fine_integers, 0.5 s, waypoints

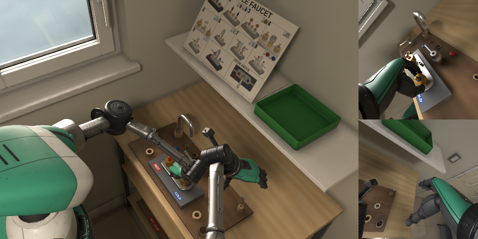R 570 27 327, 0 0 -100, 100 0 0, 96, tips 15 -12 123, 21 106 124, 4 106 125, -13 107 122, -28 104 102. L 470 239 90, 1 0 -100, 16 -99 0, 31, tips 15 -25 124, 24 -71 126, 6 -71 125, -10 -40 64, -21 -39 58. Base. Camera 195 -479 1237, 22 65 -73, 95 -31 2
57011,2718,32704,-22175,-22203,-9,9600,1494,-1202,12307,2112,10564,12424,394,10632,12533,-1255,10668,12163,-2815,10435,10223,47044,23941,8960,-31307,-2540,-146,3102,1511,-2506,12447,2409,-7099,12576,583,-7116,12512,-970,-4000,6438,-2118,-3921,5799,0,0,0

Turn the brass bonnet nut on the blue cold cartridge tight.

56977,2715,32725,-22177,-22205,-13,9600,1492,-1200,12307,2112,10562,12425,393,10631,12533,-1256,10666,12164,-2816,10434,10224,47002,24033,8942,-30382,8309,-68,1536,1609,-3749,12152,2312,-6156,12368,600,-6555,12303,-963,-3994,5872,-2020,-4021,5445,-3,0,-1
